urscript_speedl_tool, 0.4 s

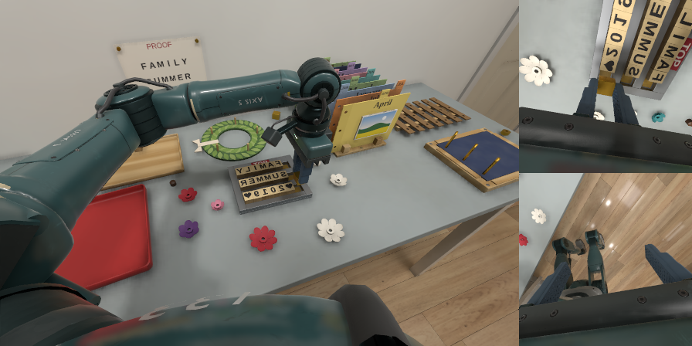R 355 103 92, 0 100 0, 93 0 -36, 110. L 93 373 364, 0 100 0, -28 0 96, 23. Base. Head 21 46. Camera 1238, 0 71 70, 100 0 0

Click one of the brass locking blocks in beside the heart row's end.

speedl(in_tool([0.000, 0.000, 0.000, 0.00, 0.00, 0.00]), a=5) # right
rq_move(0) # right
speedl(in_tool([0.000, -0.003, 0.018, 0.00, 0.00, 0.00]), a=5) # left
rq_move(255) # left
set_base([0.000, 0.000, 0.000])
set_head([0.00, 0.00])
